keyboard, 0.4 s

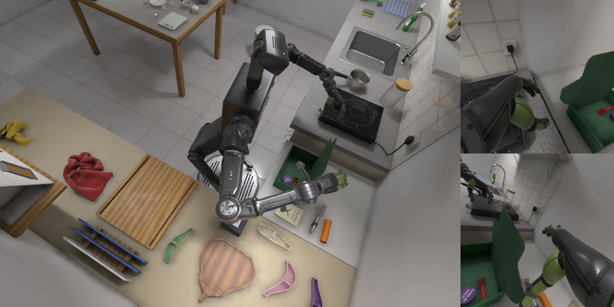R 494 926 424, 27 90 33, 89 -36 26, 96, tips 15 -33 109, 21 126 110, 4 128 110, -13 129 106, -30 123 85. L 655 988 855, -18 81 -56, -86 15 49, 59, tips 15 -10 125, 24 -84 126, 7 -84 125, -10 -40 66, -22 -39 59. Base. Camera 1240, 8 86 50, 100 -9 0

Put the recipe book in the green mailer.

R> a43 r13 s11 k5 q13 j8 thumb 0 5 4 index 0 -3 2 middle 1 -3 2 ring 0 -4 3 little 1 -2 3
